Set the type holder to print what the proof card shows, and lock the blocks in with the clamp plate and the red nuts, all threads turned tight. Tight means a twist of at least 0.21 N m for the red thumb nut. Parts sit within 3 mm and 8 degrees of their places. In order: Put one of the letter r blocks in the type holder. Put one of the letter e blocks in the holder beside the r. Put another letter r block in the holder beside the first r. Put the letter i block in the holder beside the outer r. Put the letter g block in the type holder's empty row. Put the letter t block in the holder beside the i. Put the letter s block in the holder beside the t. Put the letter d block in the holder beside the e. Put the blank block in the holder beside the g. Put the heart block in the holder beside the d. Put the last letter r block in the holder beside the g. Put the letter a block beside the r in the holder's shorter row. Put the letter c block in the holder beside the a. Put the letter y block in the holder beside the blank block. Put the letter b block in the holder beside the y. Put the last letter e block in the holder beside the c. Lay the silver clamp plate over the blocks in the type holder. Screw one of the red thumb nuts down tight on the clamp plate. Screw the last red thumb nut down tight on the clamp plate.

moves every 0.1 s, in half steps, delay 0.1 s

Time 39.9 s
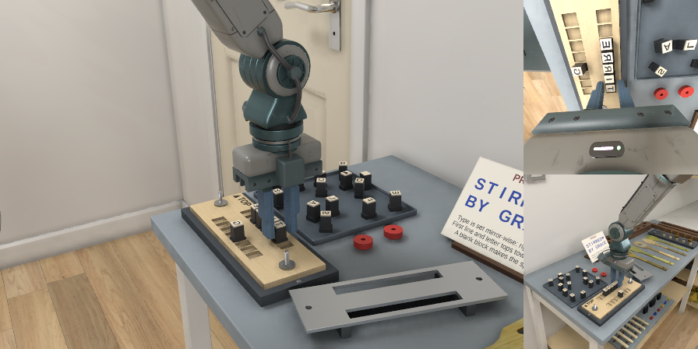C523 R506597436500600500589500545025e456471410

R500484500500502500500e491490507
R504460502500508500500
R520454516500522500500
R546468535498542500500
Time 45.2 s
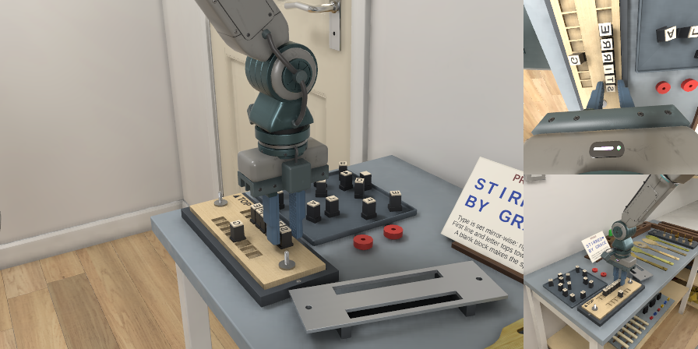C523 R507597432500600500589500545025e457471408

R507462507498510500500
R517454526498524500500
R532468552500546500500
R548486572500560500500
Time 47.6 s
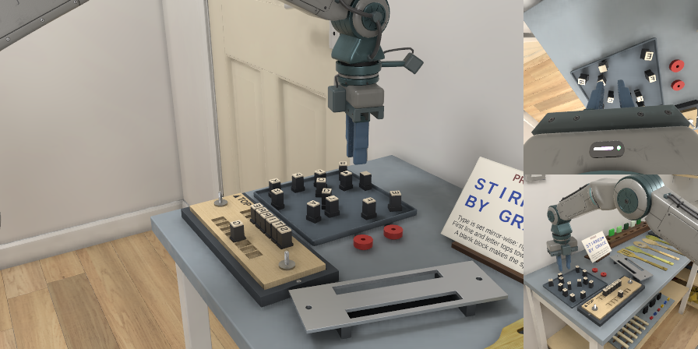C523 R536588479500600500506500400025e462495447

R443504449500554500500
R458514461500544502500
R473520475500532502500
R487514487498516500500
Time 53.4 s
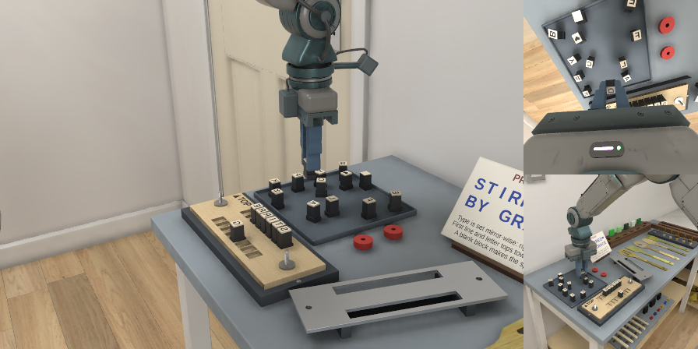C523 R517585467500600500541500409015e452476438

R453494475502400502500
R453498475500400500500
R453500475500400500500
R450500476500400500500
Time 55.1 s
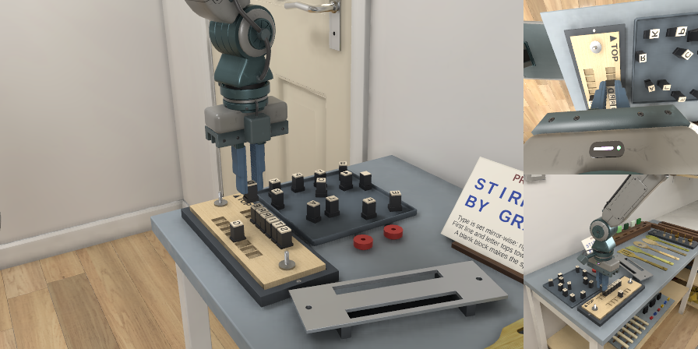C523 R496592456500600500589500545015e451468420

R500522498
R498516502
R500512502
R500510500
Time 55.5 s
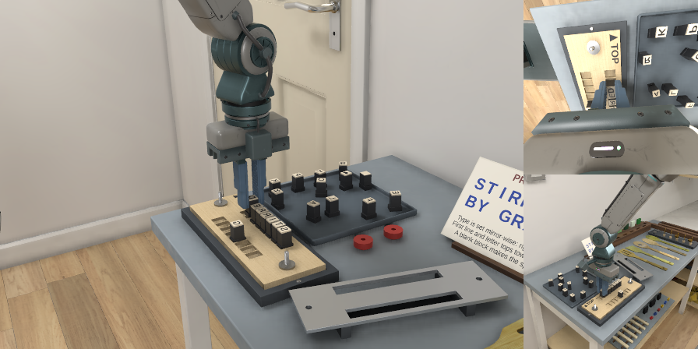C523 R496595456500600500589500545015e453470421

R500508500
R500504500
hold
hold
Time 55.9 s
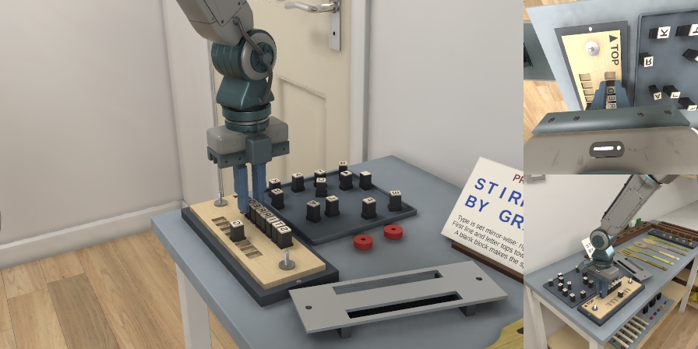C523 R496597456500600500589500545015e453470422

R500502500500500500510
hold
hold
hold
R504484500500504500500
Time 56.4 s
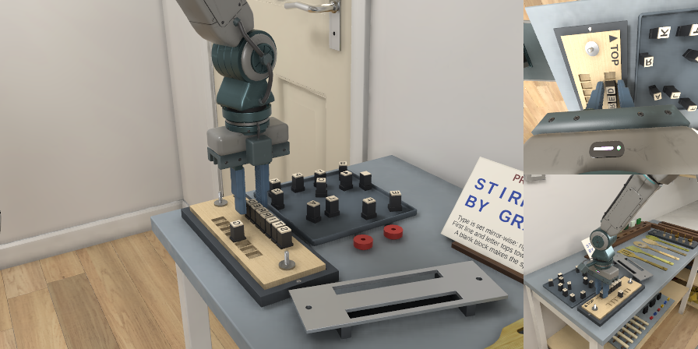C523 R496597456500600500589500545025e453470422

R509458505500514500500
R528452517500532500500
R554468534500554500500
R575488549498572500500
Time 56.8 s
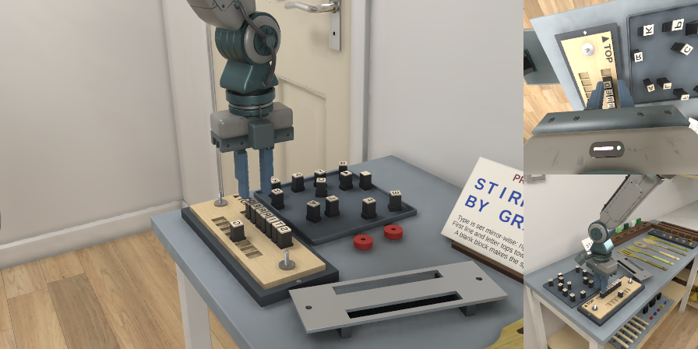C523 R502589460500600500597500523025e452469423

R583496552498578500500
R583498552500578500500
R583500552500578500500
R583502552498578500500
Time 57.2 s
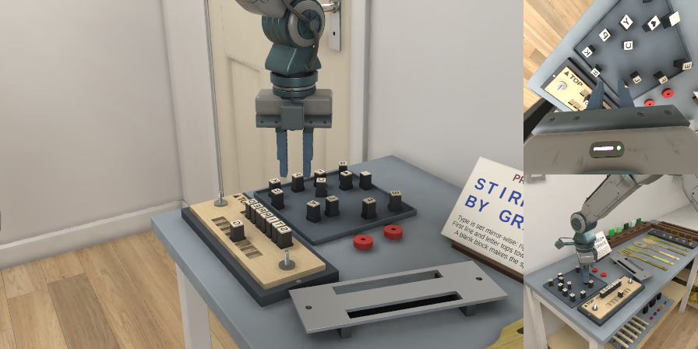C523 R518588470499600500596501472025e458480434

R582502554498578498500
R583504552500578498500
R581506549500574498500
R568512542500564498500
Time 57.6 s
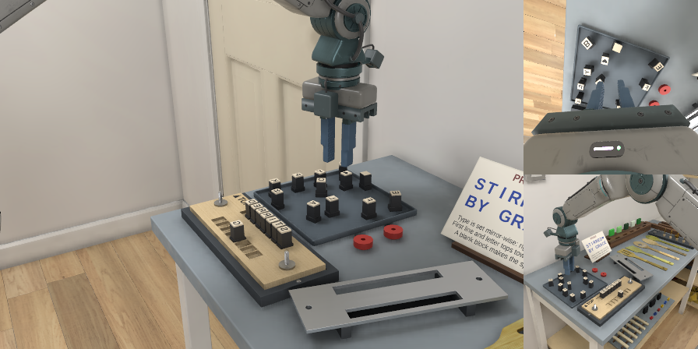C523 R535588481499600500565500424025e465499445

R549516532500550498500
R530514518500534498500
hold
hold
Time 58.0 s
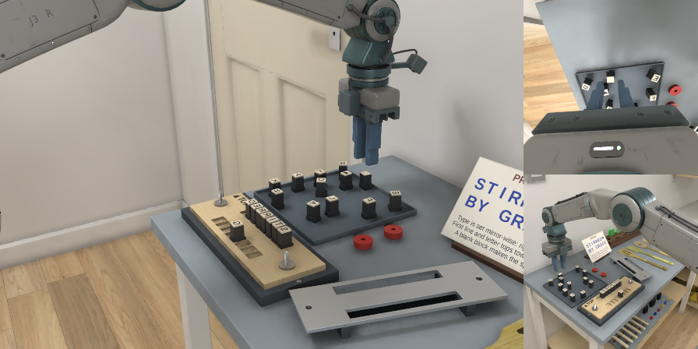C523 R544591487500600500537500407025e468511449

hold
hold
R502518500
R500534498
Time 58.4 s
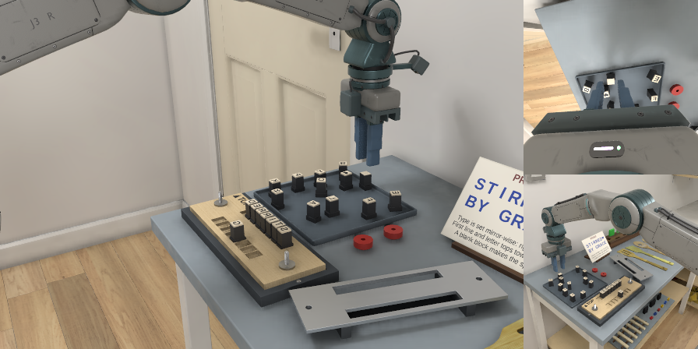C523 R544591487500600500537500407025e469512449

R500538498
R500530500
R500520500
R500510500500502500476
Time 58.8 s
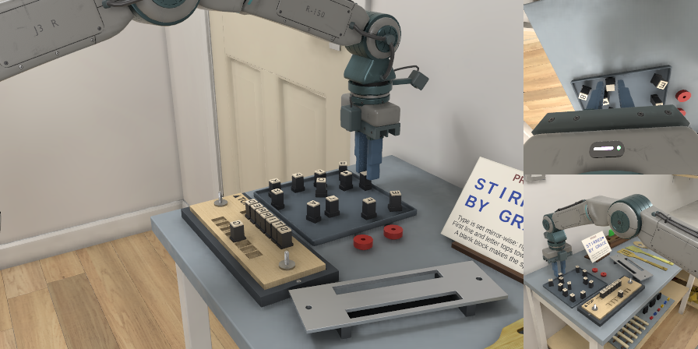C523 R544599487500600500537500407025e470515449

hold
hold
hold
R500494500
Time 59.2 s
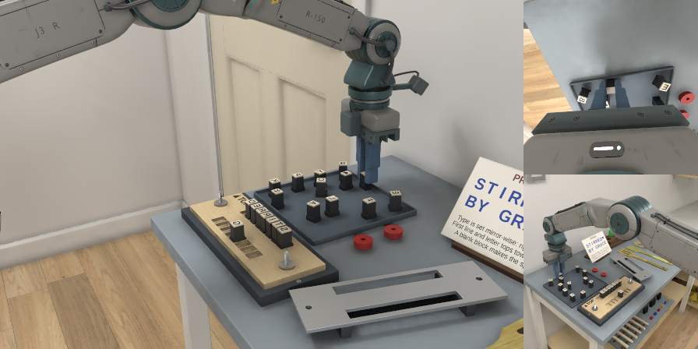C523 R545600487500600500536500407015e470515449

R500464500
R496436496500504500500
R477426475500524500500
R453438452500546502500
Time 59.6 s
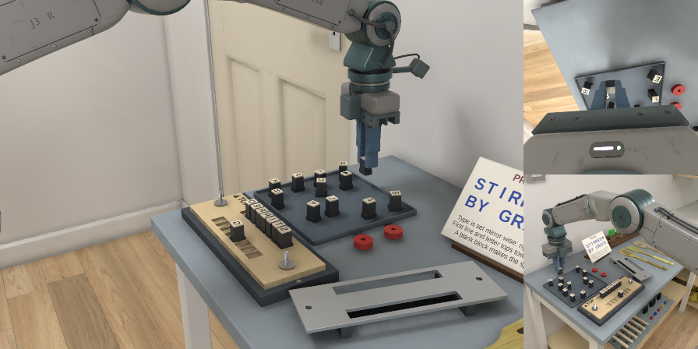C523 R543589485500600500529500404015e467506448

R435460434500558500500
R426484423498562500500
R421496419498562502500
R421498417500562502500
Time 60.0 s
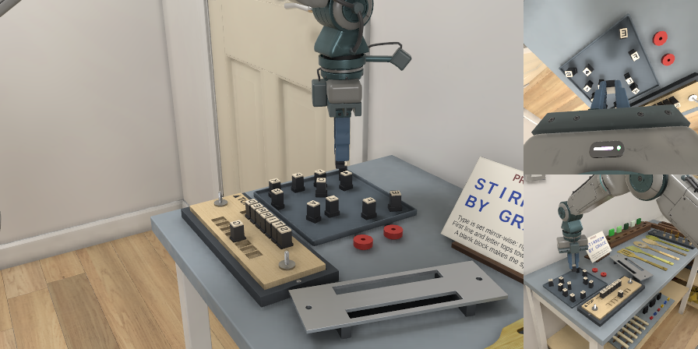C523 R527584469501600500485500401015e455483443

R421500419500562502500
R421500419498562502500
R421500419498562502500
R421498419498562500500
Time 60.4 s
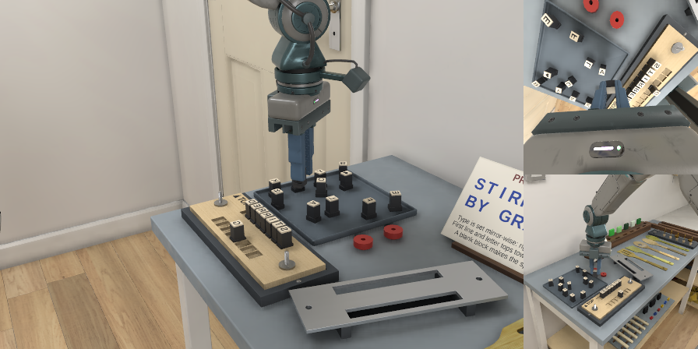C523 R510584452500600500442500419015e445469438

R424502421500560500500
R430506428500554500500
R446512444498544502500
R462516463498534502500
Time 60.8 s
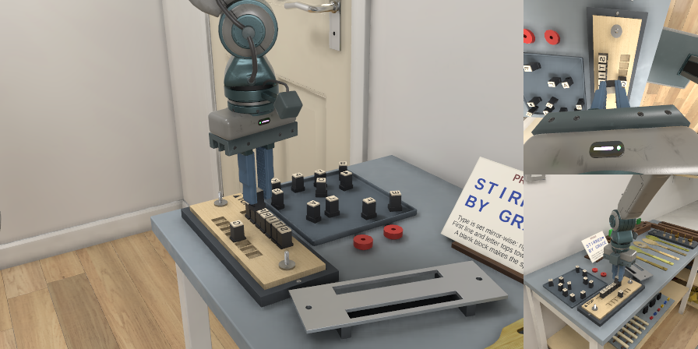C523 R496585437501600500415501448015e437462434

R482514482500518502500
hold
R500500498500500500500
R500500500
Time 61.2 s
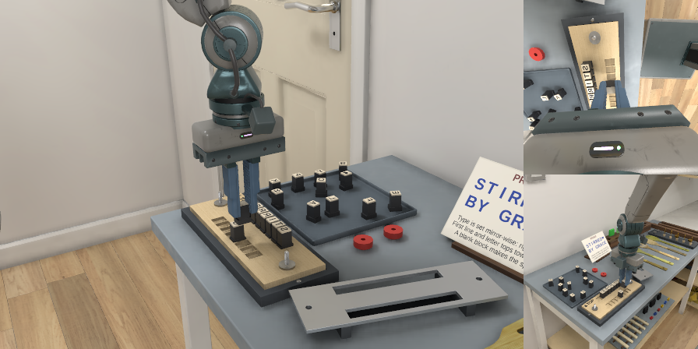C523 R493587434500600500411500455015e437462434

R500504500
R498518502
R496534504
R496536504
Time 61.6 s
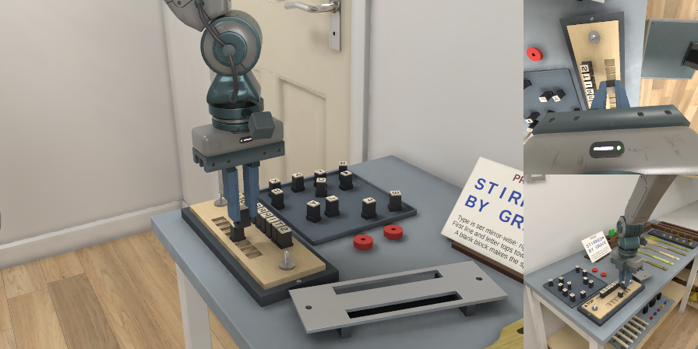C523 R493591435500600500411500455015e439464435

R498528502
R500518498
R502512498
R500510500
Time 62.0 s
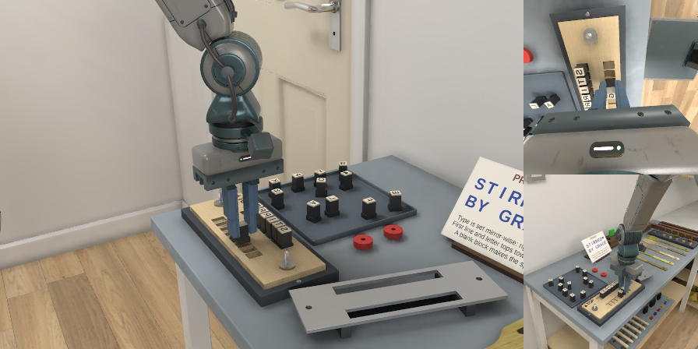C523 R493595435500600500411500455015e442466435

R500510500
hold
hold
hold
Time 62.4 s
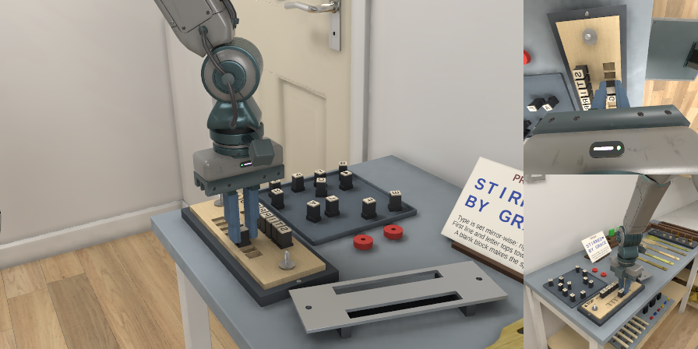C523 R493597435500600500411500455015e443467436

R500500500500500500510
hold
hold
hold
R502486502
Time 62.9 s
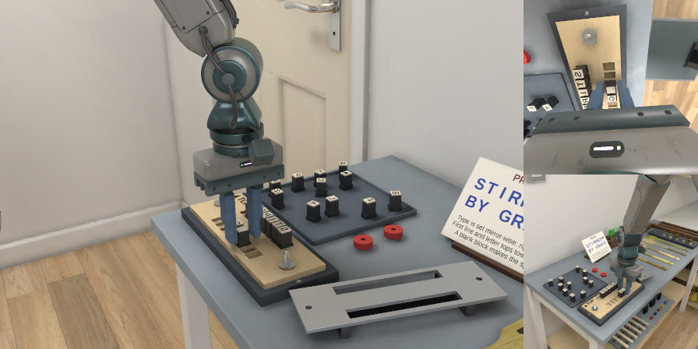C523 R493597435500600500411500455025e443467436

R505460509
R523452529500498500500
R548466558500496500500
R567486580500496500500
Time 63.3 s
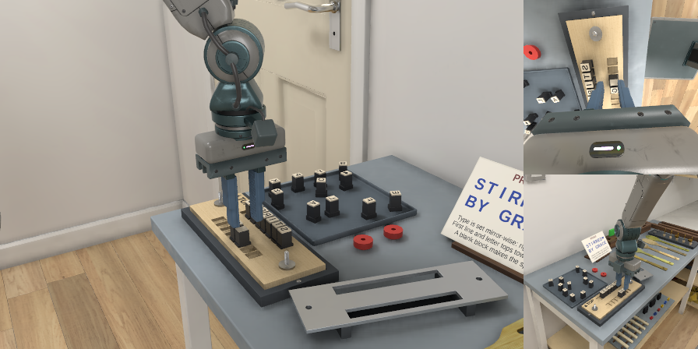C523 R496589439500600500411500454025e440466438

R574496589500496500500
R574500589500494500500
R574502591500494500500
R574502591500496500500
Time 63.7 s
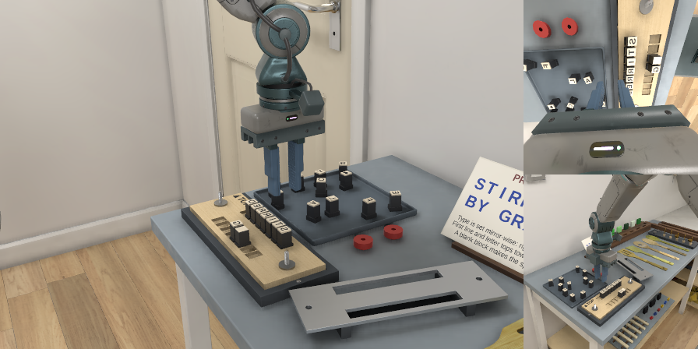C523 R514588460500600500413499451025e446476447

R574502589502496498500
R573502587502494498500
R569504582
R559510569500496500500
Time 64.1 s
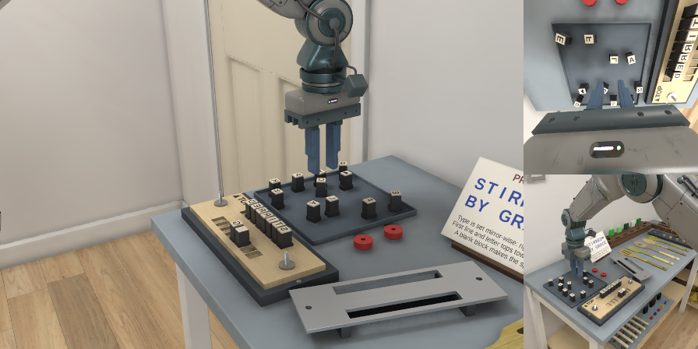C523 R528588477500600500415500448025e455492455

R545518549
R527516529502498498500
R511508513
hold
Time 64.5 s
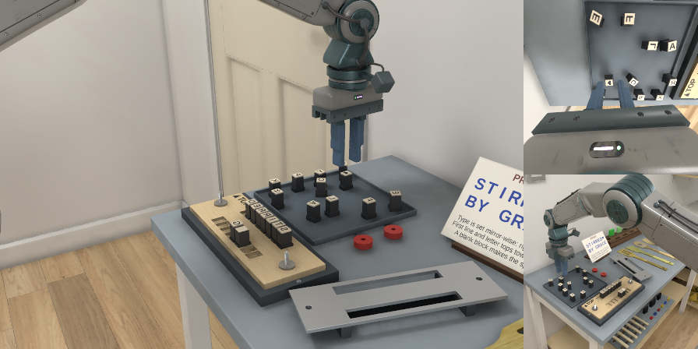C523 R536591486500600500415500447025e460503457

hold
R500516500
R498532500500502500500
R498538498
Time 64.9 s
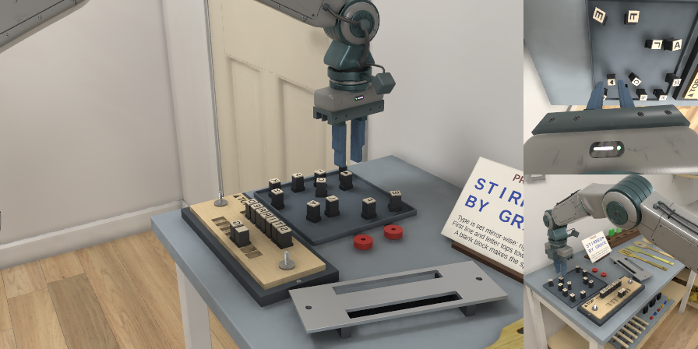C523 R536594486500600500415500447025e460504457

R498530498
R500520500
R500510500500500500476
hold
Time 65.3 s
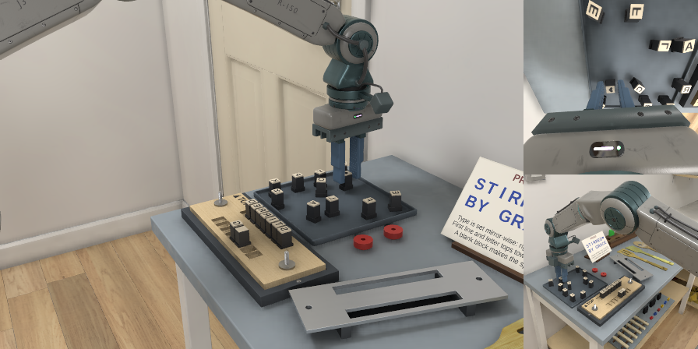C523 R536600486500600500415500447015e461506457

hold
hold
R500494500
R500468500
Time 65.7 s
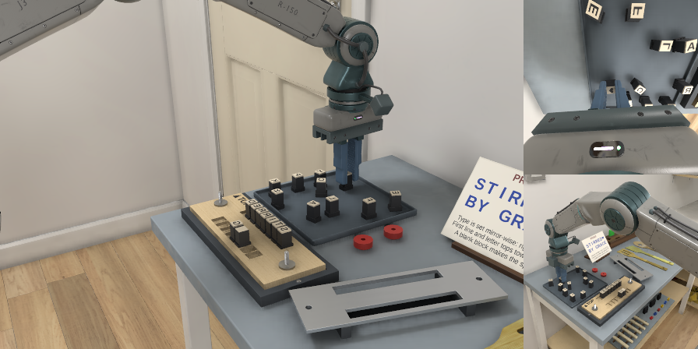C523 R536599486500600500415500447015e461506457

R498440500500494500500
R491434495500464500500
R479446488500430500500
R464464476500410500500
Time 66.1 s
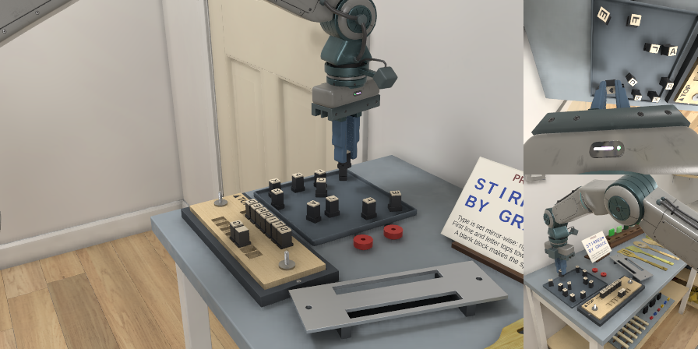C523 R534587485500600500432500427015e458497455

R455476471500404500500
R449488468500402502500
R449494468500400502500
R449496468500400500500
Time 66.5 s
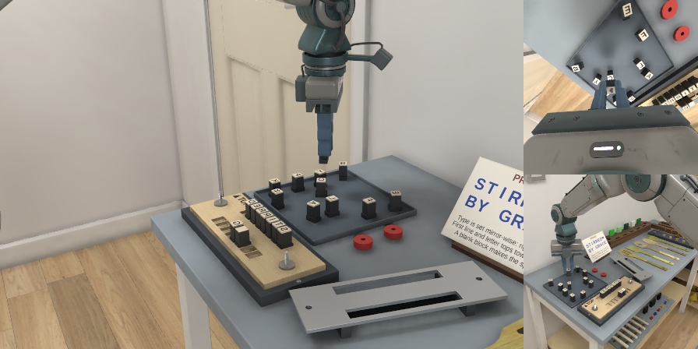C523 R522584478500600500507500400015e454483447

R447496470502402500500
R447498470500402502500
R449500468500400502500
R449500468500400500500e484466460
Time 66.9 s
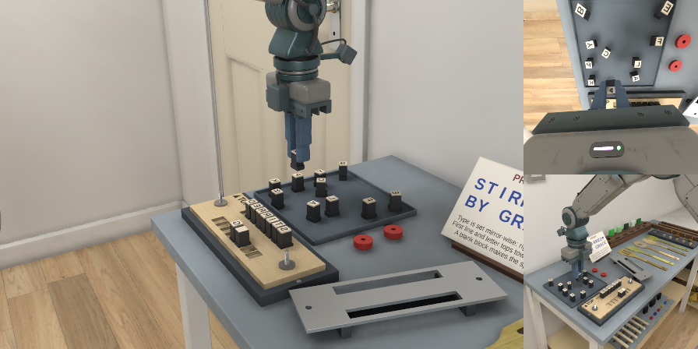C523 R512584472500600500566500425015e450474437

R449500468502402500500e484466460
R449500468500402500500
R449502468500402502500
R451504470500406502500
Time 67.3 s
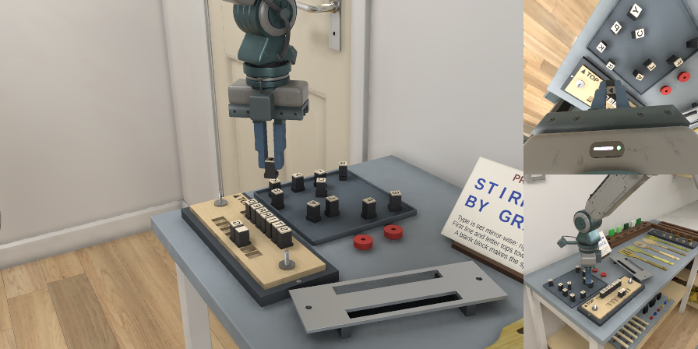C523 R501584465500600500599500488015e447467428

R457508473502412500500
R466512480502428500500
R478514485500448500500
R491508495500472500500
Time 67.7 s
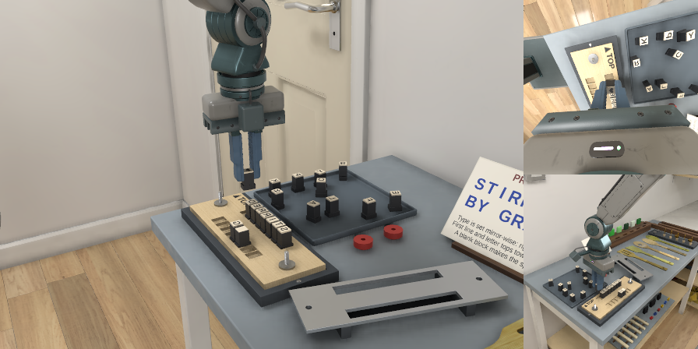C523 R493587460500600500590500544015e447465422

hold
R500500500
hold
R500504498
R502518496
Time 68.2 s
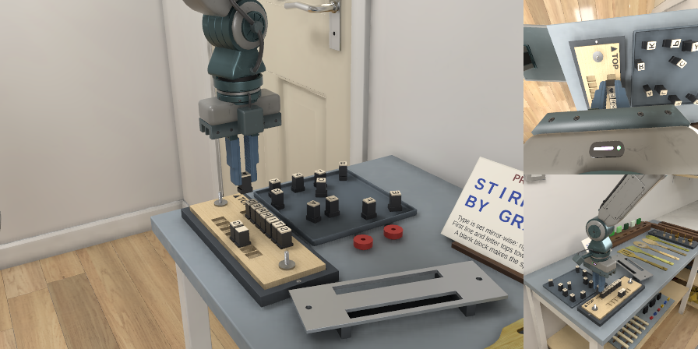C523 R493587460500600500589500545015e447465422

R504532496
R504534498
R502528498
R500518500
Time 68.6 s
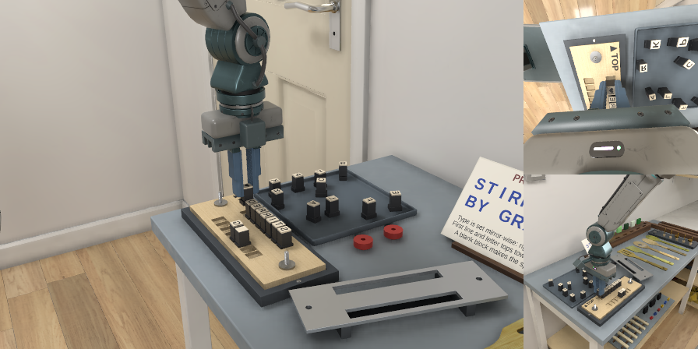C523 R494594460500600500590500544015e451469423

R498514502
R498510500
R500510500
R500506500
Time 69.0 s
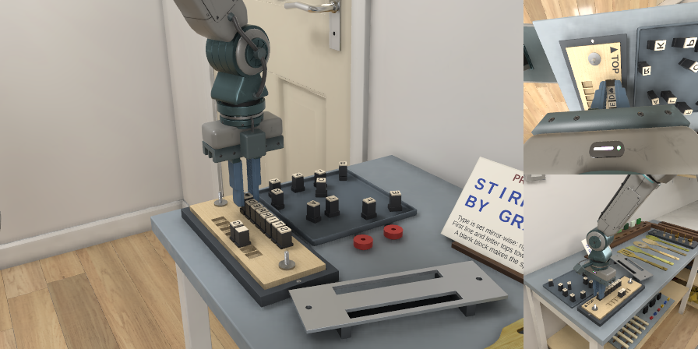C523 R494596460500600500590500545015e452470424

hold
hold
R500500500500500500510
hold
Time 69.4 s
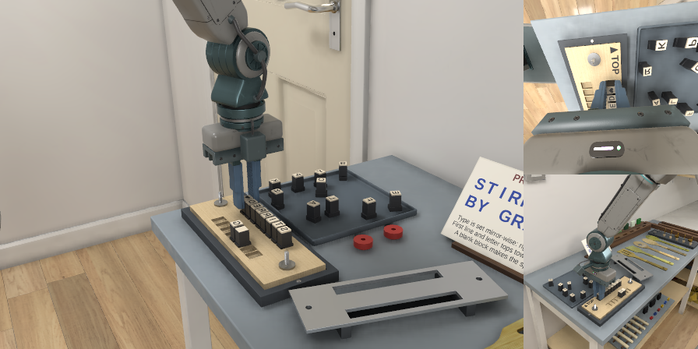C523 R494597460500600500590500545015e452470424

hold
hold
R500486500500506500500
R502462500500518500500
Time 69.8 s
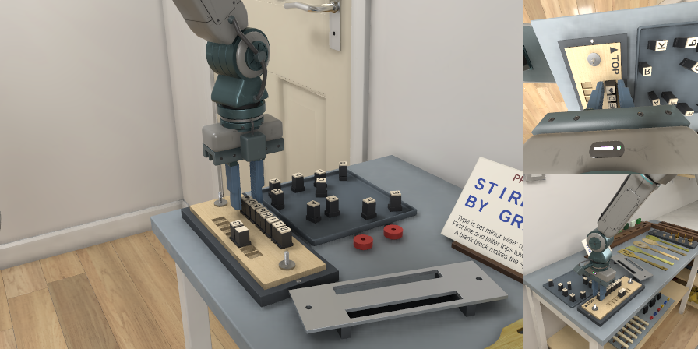C523 R494596460500600500590500543025e452470424

R509454509500544500500
R522466521498578500500
R531484532498600502500
R536494536498608500500
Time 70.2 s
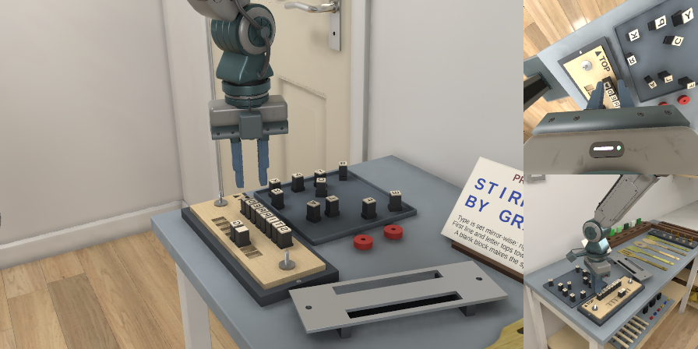C523 R499588465500600500599500483025e448468428

R536500534498608500500
R532506534500606500500
R527512527500592500500
R518516516500572500500
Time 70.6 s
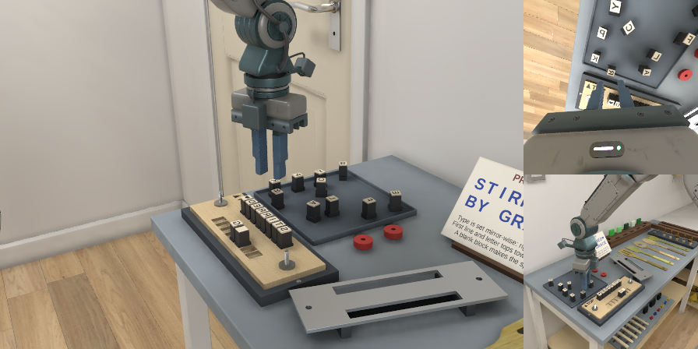C523 R505589471500600500567500426025e448473439

R511514507500546498500
R504506502500520498500
hold
hold
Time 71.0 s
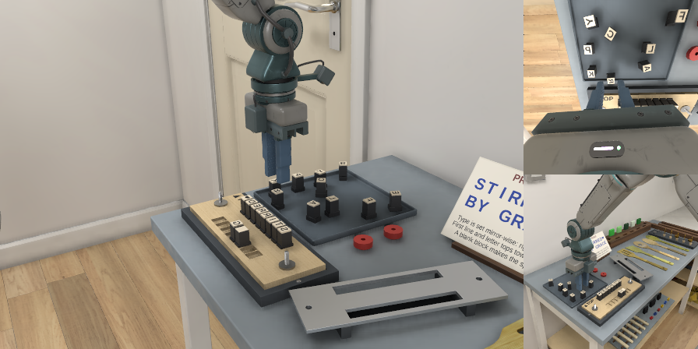C523 R506591472500600500550500414025e448474442

hold
R500516500
R500534500500498500500
R500538500
R502530500
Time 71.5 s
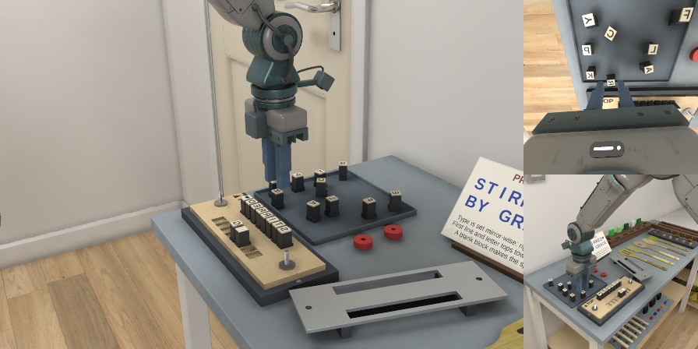C523 R506597472500600500551500414025e451477443

R500520498
R500510500500500500476
hold
R500500500
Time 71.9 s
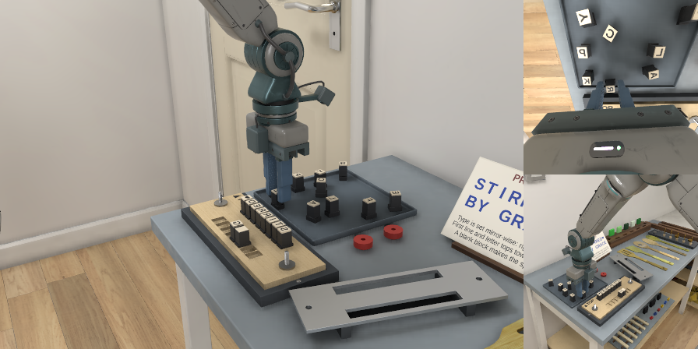C523 R506599472500600500551500414015e452479443

hold
R500494500
R500466500
R498438498500494500500
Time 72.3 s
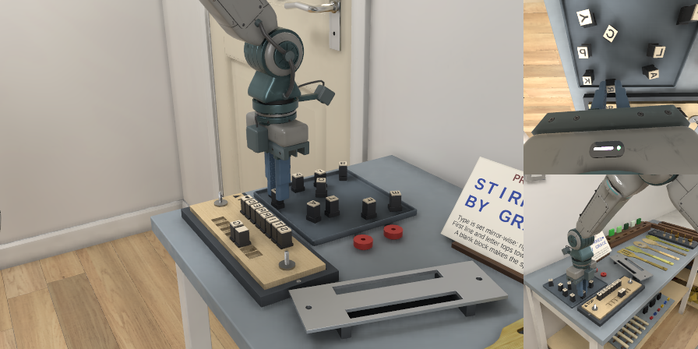C523 R506595472500600500552500414015e451477443

R488430481500464500500
R478442463500432500500
R470464446500414502500
R463482437500408502500
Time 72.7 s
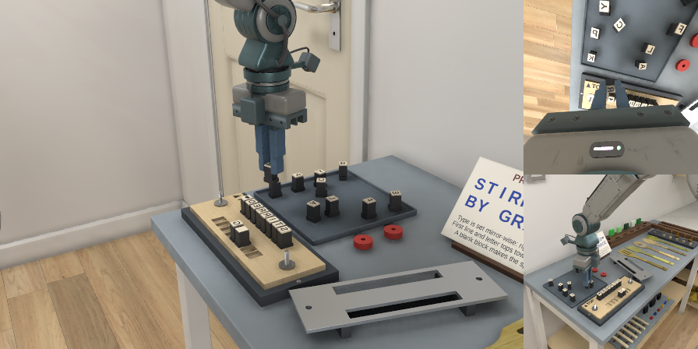C523 R502585465500600500582500443015e446468433

R459494433502408500500
R457498433502408500500
R459502435500410500500
R463506439500416500500
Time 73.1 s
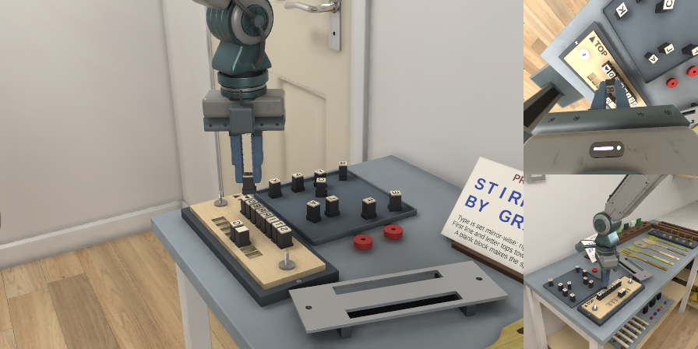C523 R493584451500600500600500508015e443461419

R471512454500432500500
R481516470500450500500
R492512485500474502500
hold
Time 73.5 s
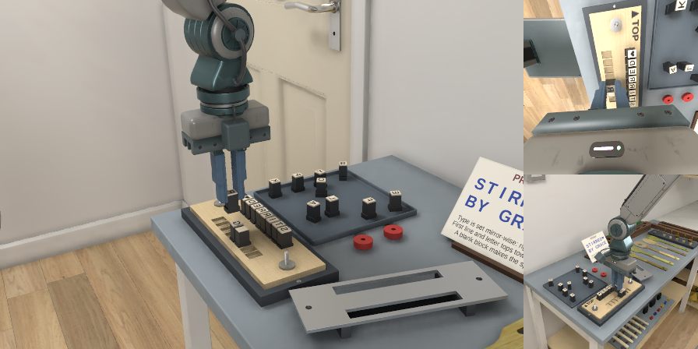C523 R489587443500600500590500544015e443460413

R500500500500500500500
hold
R500504500
R500518498
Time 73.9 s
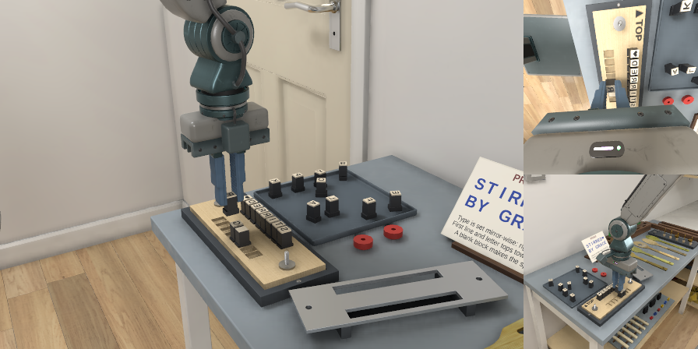C523 R489587443500600500590500545015e443461413

R500534498
R500536498
R500528498
R500518500
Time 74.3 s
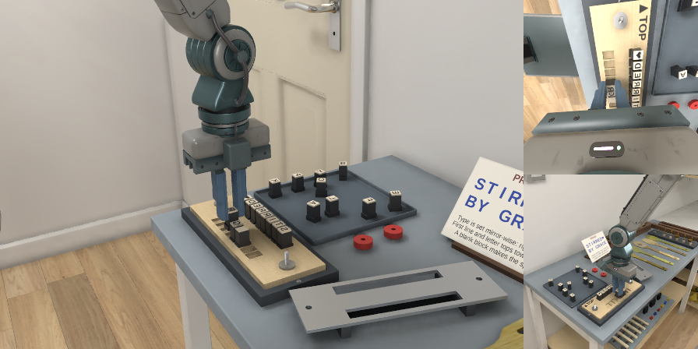C523 R489594443500600500590500544015e448464415

R500514502
R500512502
R500510500
hold
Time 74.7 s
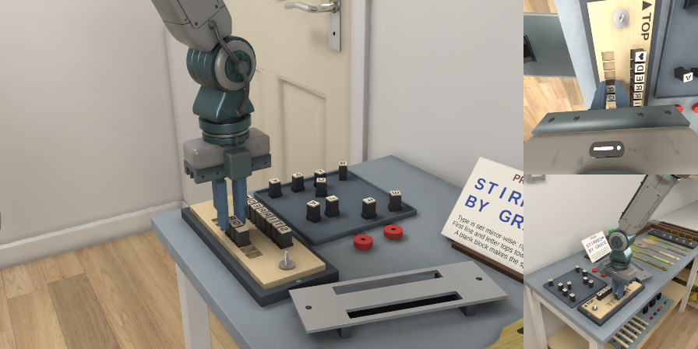C523 R489596443500600500590500544015e449465416

hold
R500504500500500500510
hold
hold
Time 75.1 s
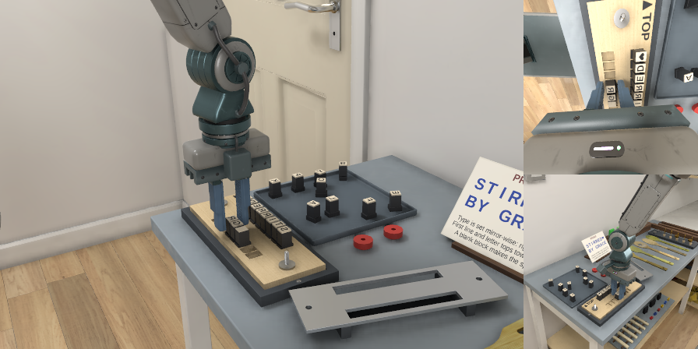C523 R489597443500600500590500544025e449466416

R500500500
R502486500500502500500
R504464502500508500500
R517454510500528500500
